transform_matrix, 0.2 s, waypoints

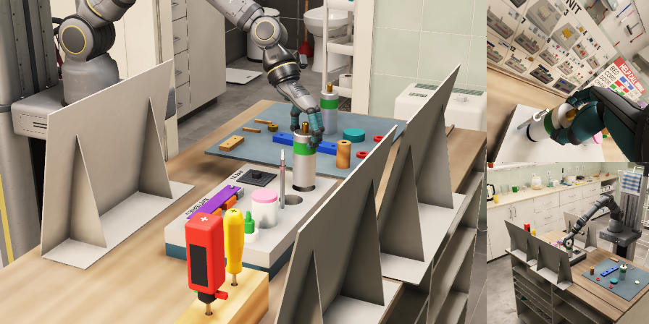R 626 -71 166, 0 0 -100, 86 -51 -1, 40, tips 13 13 105, 20 65 106, 5 65 105. Base. Camera 1123 -1329 689, -41 82 -39, 90 44 -1
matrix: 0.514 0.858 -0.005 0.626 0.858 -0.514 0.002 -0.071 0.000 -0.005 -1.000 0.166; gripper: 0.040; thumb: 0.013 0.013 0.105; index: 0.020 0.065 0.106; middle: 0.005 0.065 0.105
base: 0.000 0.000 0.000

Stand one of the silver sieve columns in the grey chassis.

matrix: 0.514 0.858 0.001 0.626 0.858 -0.514 0.008 -0.071 0.008 -0.003 -1.000 0.160; gripper: 0.025; thumb: 0.015 0.030 0.102; index: 0.019 0.056 0.104; middle: 0.005 0.057 0.103
